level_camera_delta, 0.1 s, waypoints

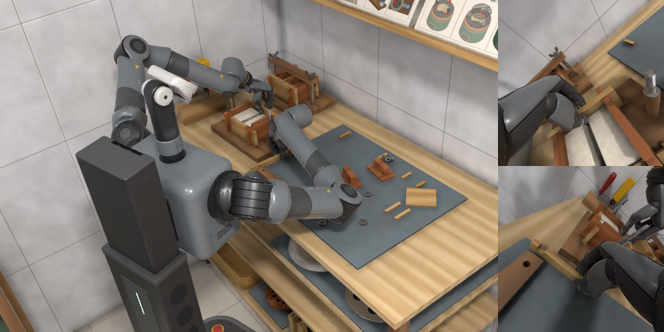R -28 1134 1564, 0 100 1, -56 -1 83, 8, tips 17 35 123, 25 60 124, 6 59 125, -13 40 65. L -70 1061 1755, -2 100 2, -82 0 -57, 6, tips 16 -35 124, 24 -58 124, 6 -58 125, -14 -43 56. Base. Camera 1163, -7 60 80, 99 12 0

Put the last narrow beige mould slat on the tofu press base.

R500500500499501499492t502520493i499491497m500490495r500500497 L500500500500500499494t502479492i499508497m500510495r500501500 B500500500
